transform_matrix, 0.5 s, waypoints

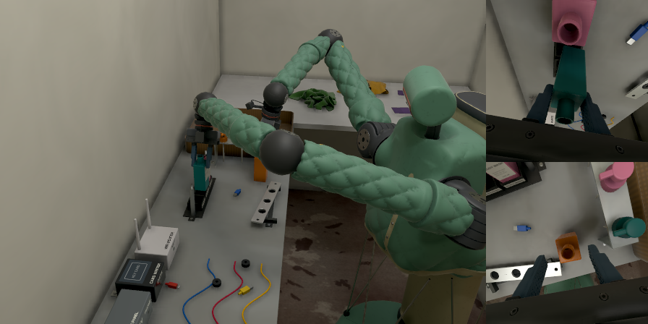R 464 -415 154, 19 -10 -98, -46 -89 0, 63. L 711 -338 148, 20 39 -90, -89 45 0, 41. Camera 916 1032 948, -22 -84 -50, -97 25 0
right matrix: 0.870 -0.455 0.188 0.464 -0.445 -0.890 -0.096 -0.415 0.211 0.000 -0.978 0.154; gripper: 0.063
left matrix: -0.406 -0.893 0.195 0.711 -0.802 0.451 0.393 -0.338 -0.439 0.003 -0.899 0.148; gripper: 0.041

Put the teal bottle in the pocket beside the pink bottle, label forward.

right matrix: 0.871 -0.455 0.188 0.465 -0.444 -0.891 -0.096 -0.414 0.211 0.000 -0.977 0.153; gripper: 0.064
left matrix: -0.339 -0.926 0.165 0.715 -0.836 0.377 0.400 -0.356 -0.432 -0.003 -0.902 0.145; gripper: 0.036
